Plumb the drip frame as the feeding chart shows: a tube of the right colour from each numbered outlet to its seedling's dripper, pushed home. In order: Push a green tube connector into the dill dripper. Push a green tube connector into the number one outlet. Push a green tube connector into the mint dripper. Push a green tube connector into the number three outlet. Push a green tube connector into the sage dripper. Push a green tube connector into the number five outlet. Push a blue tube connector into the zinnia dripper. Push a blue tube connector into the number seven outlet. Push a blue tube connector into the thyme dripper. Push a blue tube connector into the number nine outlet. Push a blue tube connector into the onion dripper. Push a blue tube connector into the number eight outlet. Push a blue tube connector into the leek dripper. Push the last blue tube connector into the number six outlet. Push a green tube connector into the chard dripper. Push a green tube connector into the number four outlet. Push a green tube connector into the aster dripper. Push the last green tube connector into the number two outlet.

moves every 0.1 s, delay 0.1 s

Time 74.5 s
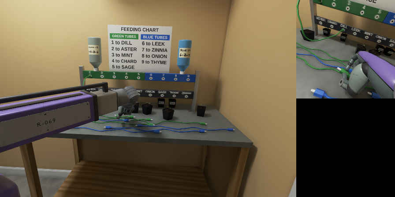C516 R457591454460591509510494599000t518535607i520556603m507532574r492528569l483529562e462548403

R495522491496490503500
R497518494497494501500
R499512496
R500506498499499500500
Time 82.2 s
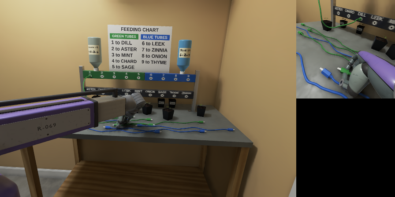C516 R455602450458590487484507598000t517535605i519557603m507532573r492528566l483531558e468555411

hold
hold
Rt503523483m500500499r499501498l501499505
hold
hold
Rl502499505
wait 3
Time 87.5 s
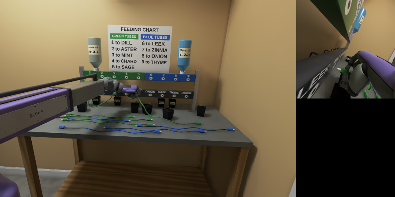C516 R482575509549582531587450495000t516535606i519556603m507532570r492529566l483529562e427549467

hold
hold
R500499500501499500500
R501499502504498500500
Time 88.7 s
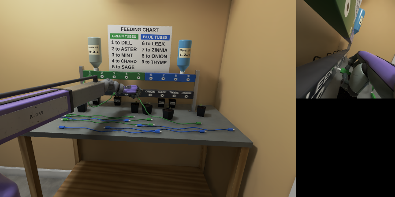C516 R482575513548578540586450494000t516535606i519556603m507532570r492529566l483529562e428551467

hold
hold
R500499501
hold
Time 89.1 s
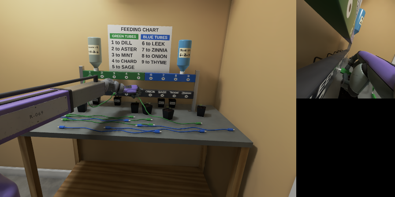C516 R483575514548578540586450494000t516535606i519556603m507532570r492529566l483529562e428551468

hold
hold
R499500501
R498501502
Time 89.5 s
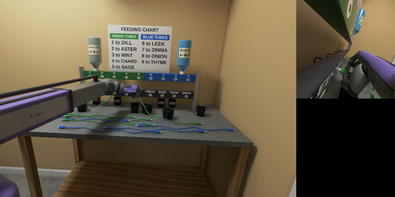C516 R483575514548578540586450494000t515535606i519556603m507532570r492529566l483529562e428551468

R498501503
R498501505
R498501506
R499502507
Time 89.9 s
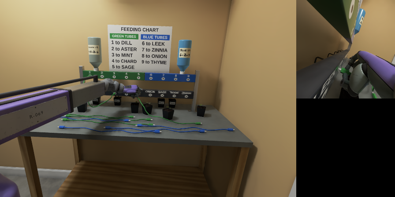C516 R482575515548578540586450494000t516535606i519557603m507532570r492529566l483529562e428551469

R499502509
R498502510
R498502509
hold
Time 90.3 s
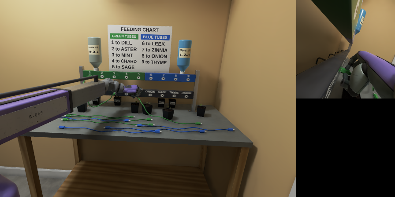C516 R482575516548578540586450493000t515536606i519557603m507532570r492529566l483529562e428551470

hold
hold
R499500502t503512492i502490494r500500499l500500501
R500499498500500500500t500499500i500499500r500500499l499500500
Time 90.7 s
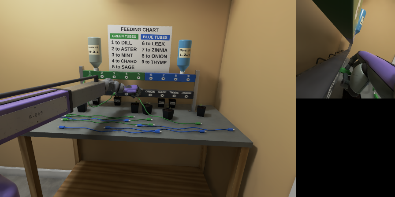C516 R482575516548578540586450493000t515536606i519557603m507532570r492529566l483529562e428551471

R500499497i500501500r499500500l501500500
Rr499500500l501500500
R499497498t500499499r500500501l501500500
R498495497i499500500r501500500
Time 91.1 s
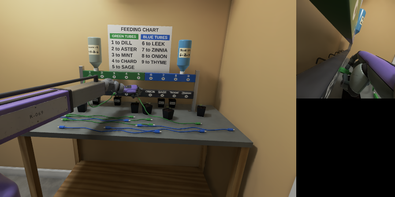C516 R482575516548578541586450493000t515534606i519560603m507532570r492529566l482528562e428551469

R496492495t500495499i499504500m500500501r500500501
R495490494t501492498i498509501m500501508r499501506l500502504
R496493496t502494499i499508502m500501506r499501507l501502504
R499497498t502498499i499504501m499502511r499501504l500503507
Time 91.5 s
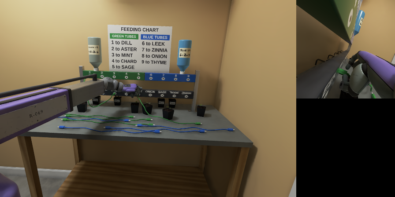C516 R481572514548578540586450493003t515530605i518563604m507532572r492529567l482529562e427549468

Rm499502506r500501503l501502505
Rr500501503l501502504
R500498497t500501500m500501503r500501503
R497494491500502501500m500501503r499501503l501501502
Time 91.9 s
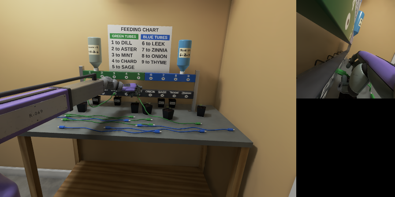C516 R480572514548578540586450493009t517527604i518568605m506534581r492531574l482531568e426548468

R495489484501505501500m500501503
R496484475501508502500m500501503r500500502
R502482468501511503500m500501503
R511483462501515504500
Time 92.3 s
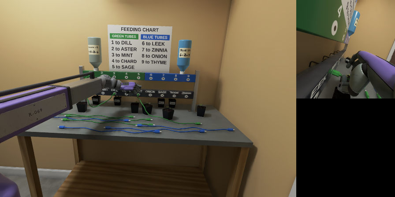C516 R479567506550578537587452486009t517528604i518568605m506535585r491532578l482532570e424542463

R519486459501517505500
R524490458501517505500
R527494458501517505500
R528497457502517506500
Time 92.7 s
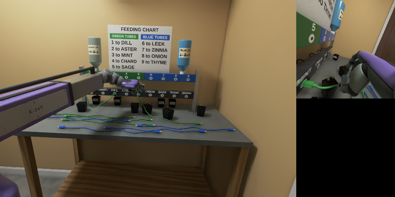C516 R486563491552581528584458467009t517528604i518568605m506536586r492531578l482532570e429537459

R528500457502516506500
R528502457503516506500
R527502459503517506500
R527502461504517505500
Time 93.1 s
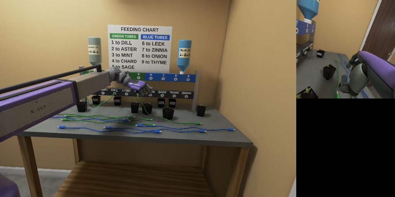C516 R498563474550585519578466447009t517528604i518568605m506536586r492531578l482532570e441534453

R527501464504517504500
R529500464505516504500
R530500464505515504500
R525499468504512503500
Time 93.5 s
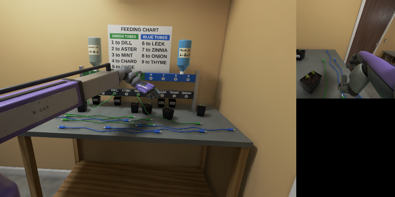C516 R511564458547587513564476427009t517528604i518568605m506536586r492531578l482532570e455531447

R520499475503508502500
R511499485
hold
hold
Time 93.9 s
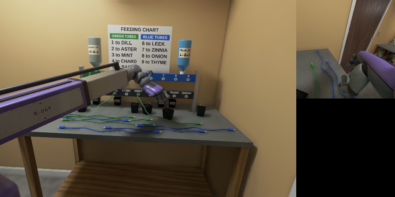C516 R519564448546588511556482419009t517528604i518568605m506536586r492531578l482532570e465530442

hold
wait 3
R499500500
hold
R500499499
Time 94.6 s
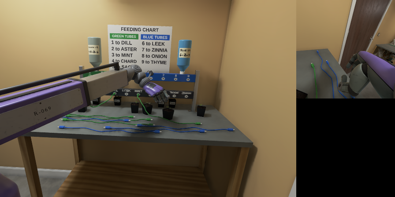C516 R519564448546588511556481419009t517528604i518568605m506536586r492531578l482532570e465530442

hold
B501500500
B508499500
B521498500
B535497500
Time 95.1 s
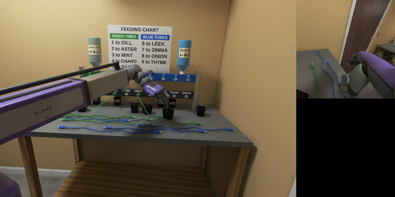C516 R520564449546588511556481419009t517528604i518568605m506536586r492531578l482532570e466530443

B545496500
B550495500
B550495500
B545495500
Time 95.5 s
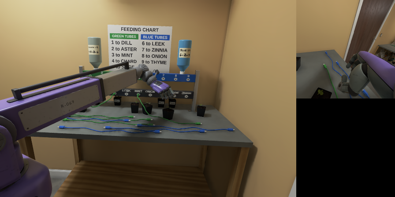C516 R530564467546588511556481419009t517528604i518568605m506536586r492531578l482532570e475530458

B534497500
B520498500
hold
hold
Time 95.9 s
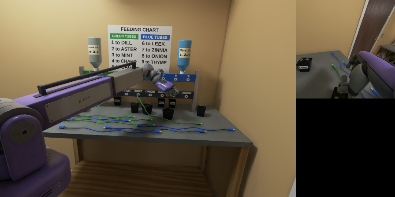C516 R537564477546588511556481419009t517528604i518568605m506536586r492531578l482532570e482530470

hold
hold
hold
hold
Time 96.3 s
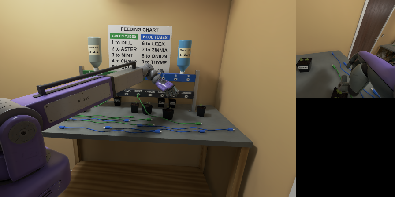C516 R537564477546588511556481419009t517528604i518568605m506536586r492531578l482532570e482530471

hold
R505503495501503501500
R512507490502506501500
R519511487503509501500
R524514484503512502500
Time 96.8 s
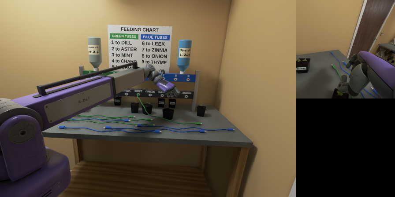C516 R539566476546588510552483417009t517528604i518568605m506536586r492531578l482532570e485531471

R529518481504514503500
R532521479505514502500
R532523480506515502500
R530523482506515502500
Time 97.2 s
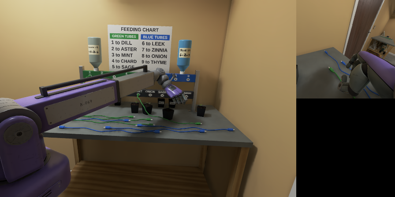C516 R551574468544589507536489407009t517528604i518568605m506536586r492531578l482532570e500535470

R526522485505514501500
R520521487504511501500
R514517491504507501500
R510513494503504500500
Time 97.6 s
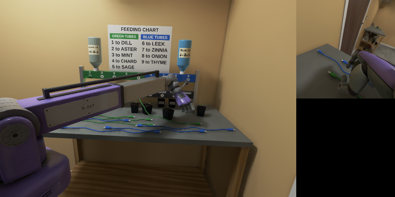C516 R562584463544590505517497401009t517528604i518568605m506536586r492531578l482532570e516542468

R505507497
R501501499500501500500
R499499499
hold
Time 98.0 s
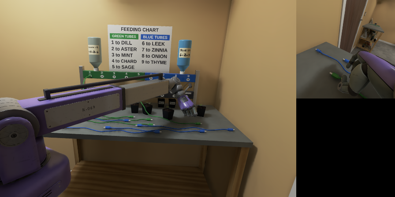C516 R565588461544590505513500401009t517528604i518568605m506536586r492531578l482532570e519545468

R500500499
R504505500
R508513500
R513523500
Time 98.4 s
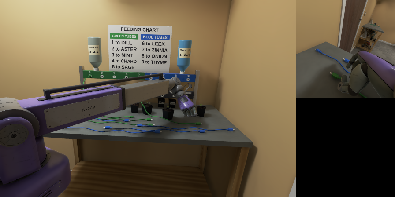C516 R566589461543590505512500401009t517528604i518568605m506536586r492531578l482532570e520546468

R516528500
R513524500
R507515500
R503509500
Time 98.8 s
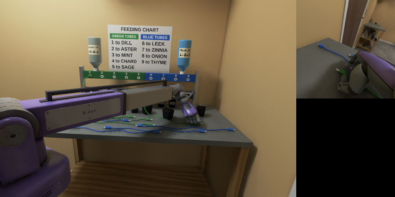C516 R572600462543590505512500401009t517528604i518568605m506536586r492531578l482532570e526555469

R501504499
R500501499501501500500
hold
R499500499500500500500i500500501
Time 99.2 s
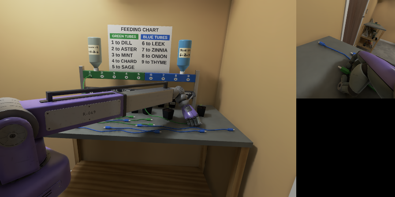C516 R573602462544590505512500401009t517528604i518567605m506536586r492531578l482532570e527557469

hold
hold
R500500500
Rt500502500i500499501
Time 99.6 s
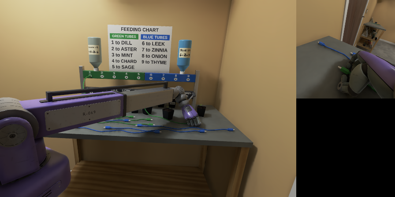C516 R573602462543590505512500401008t517528604i518567605m506536586r492531578l482532570e527557469

Rt500505500i500496500
hold
R500501500i500495499
Rt500502500i501495499
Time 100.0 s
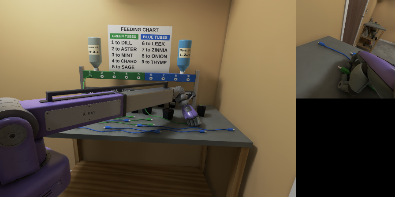C516 R573602462543590505512500401003t518532604i518563605m506536586r492531578l482532570e527558469

Ri501495499
Rt500498500i500499500
Rt500507496i501492495m500500498r500499497l501500499
Rt501515492i503484490m500498496r500499496l501499497
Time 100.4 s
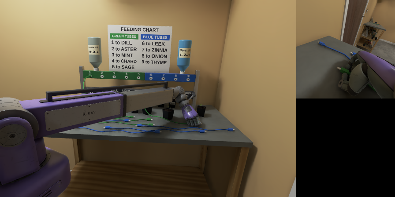C516 R573602462543590505512500401000t518533604i519561604m506536586r492531578l482532570e527558469

Rt502521488i505480485m500498496r500499496l502499496
Rt502518490i504483488m500498496r500499496l502499496
Rt502521487i504482486m500498496r500499496l502500496
Ri504482487m500499496r500499496l501499496
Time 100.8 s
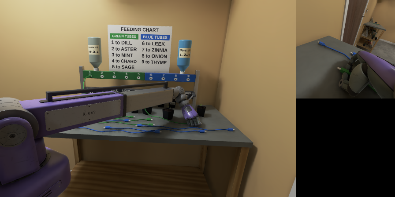C516 R573602462543590505512500401000t518534604i519558603m506534582r492530575l483531566e527558469

Rm500499496r500499496l501499496
Rm500499496r500499496l500499496
Rm500499496r500499496
Rm500499496r500499496
